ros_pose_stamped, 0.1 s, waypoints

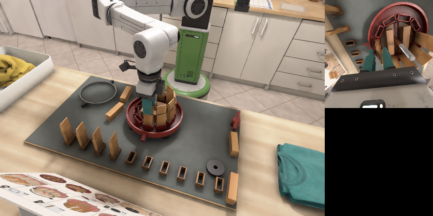R 818 -46 142, 1 0 -100, -100 5 -1, 24. Base. Camera 1292 97 614, -71 -15 -69, -24 97 5
pose: {position: {x: 0.8179, y: -0.0461, z: 0.1425}, orientation: {x: -0.690, y: 0.724, z: -0.003, w: 0.002}}
gripper: {position: 0.0238}
base: {forward: 0.0000, left: 0.0000, turn_left: 0.000}

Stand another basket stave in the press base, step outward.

pose: {position: {x: 0.8205, y: -0.0482, z: 0.1972}, orientation: {x: -0.690, y: 0.724, z: 0.000, w: 0.003}}
base: {forward: 0.0000, left: -0.0004, turn_left: 0.000}
